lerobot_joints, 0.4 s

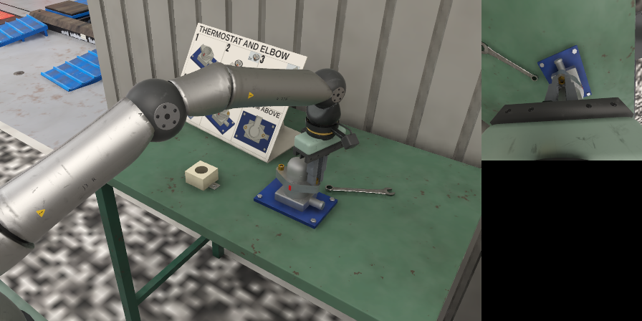R joints 13 61 -15 44 13 76 84, 711 -225 95, 0 0 -100, -95 30 0, 12. Torso joints 528. Base. Camera -43 -569 704, 66 49 -57, 59 -81 0
{"j1.pos": 13.3, "j2.pos": 61.2, "j3.pos": -14.7, "j4.pos": 43.7, "j5.pos": 13.4, "j6.pos": 76.3, "j7.pos": 83.9, "grip.pos": 11, "t1.pos": 527.6, "forward.pos": 0.0, "left.pos": 0.0, "turn_left.pos": 0.0}

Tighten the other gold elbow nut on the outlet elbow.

{"j1.pos": 12.3, "j2.pos": 61.7, "j3.pos": -17.7, "j4.pos": 43.3, "j5.pos": 15.8, "j6.pos": 76.9, "j7.pos": 100.1, "grip.pos": 6, "t1.pos": 527.6, "forward.pos": 0.0, "left.pos": 0.2, "turn_left.pos": 0.0}
